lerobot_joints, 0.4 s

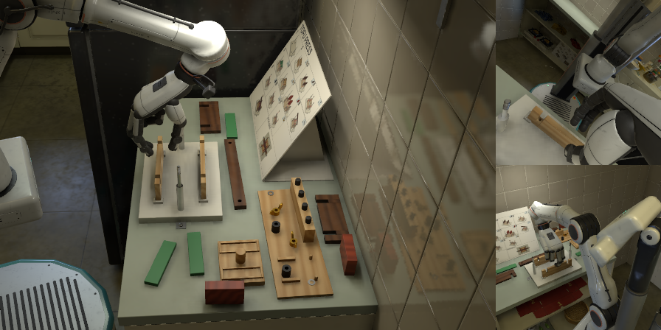R joints 17 25 86 -48 132 129, 493 -154 116, 4 2 -100, -97 25 -3, 36, tips 21 38 176, 34 95 178, 9 96 178, -14 57 94, -30 55 84. Torso joints 457. Base. Camera 215 -1247 950, 34 71 -62, 91 -40 3
{"j1.pos": 17.0, "j2.pos": 25.0, "j3.pos": 85.9, "j4.pos": -48.4, "j5.pos": 131.5, "j6.pos": 128.9, "grip.pos": 27, "thumb_x.pos": 21.5, "thumb_y.pos": 38.0, "thumb_z.pos": 176.4, "index_x.pos": 34.0, "index_y.pos": 95.3, "index_z.pos": 177.6, "middle_x.pos": 8.6, "middle_y.pos": 95.5, "middle_z.pos": 177.9, "ring_x.pos": -14.0, "ring_y.pos": 56.9, "ring_z.pos": 93.7, "little_x.pos": -30.2, "little_y.pos": 55.4, "little_z.pos": 84.3, "t1.pos": 456.8, "forward.pos": 0.0, "left.pos": 0.0, "turn_left.pos": 0.0}

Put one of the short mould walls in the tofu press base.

{"j1.pos": 8.3, "j2.pos": 29.7, "j3.pos": 76.1, "j4.pos": -63.9, "j5.pos": 137.9, "j6.pos": 107.0, "grip.pos": 50, "thumb_x.pos": 21.5, "thumb_y.pos": 22.0, "thumb_z.pos": 176.4, "index_x.pos": 34.0, "index_y.pos": 111.3, "index_z.pos": 177.6, "middle_x.pos": 8.6, "middle_y.pos": 111.5, "middle_z.pos": 177.9, "ring_x.pos": -14.1, "ring_y.pos": 57.0, "ring_z.pos": 93.7, "little_x.pos": -29.8, "little_y.pos": 55.3, "little_z.pos": 84.3, "t1.pos": 456.8, "forward.pos": 0.0, "left.pos": 0.0, "turn_left.pos": 0.0}
